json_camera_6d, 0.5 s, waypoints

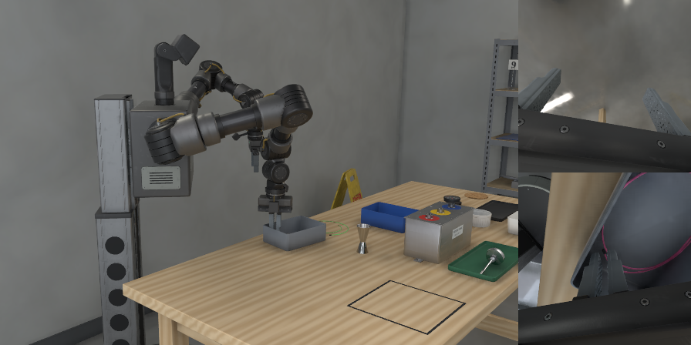R 54 198 1868, 0 98 21, 99 4 -16, 9. L -17 -26 2358, 0 98 21, -9 -21 97, 110. Base. Camera 631, 0 -98 -21
{"right": {"position": [0.054, 0.198, 1.868], "rotation": [0.162, -0.211, 0.964, 0.987, 0.037, -0.158], "gripper": 0.009}, "left": {"position": [-0.017, -0.026, 2.358], "rotation": [-0.996, 0.019, -0.086, -0.088, -0.213, 0.973], "gripper": 0.110}, "base": [0.000, 0.000, 0.000]}

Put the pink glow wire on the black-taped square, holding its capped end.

{"right": {"position": [0.053, 0.222, 1.874], "rotation": [0.162, -0.211, 0.964, 0.987, 0.036, -0.158], "gripper": 0.010}, "left": {"position": [-0.017, -0.026, 2.358], "rotation": [-0.996, 0.019, -0.086, -0.088, -0.214, 0.973], "gripper": 0.110}, "base": [0.000, 0.000, 0.000]}
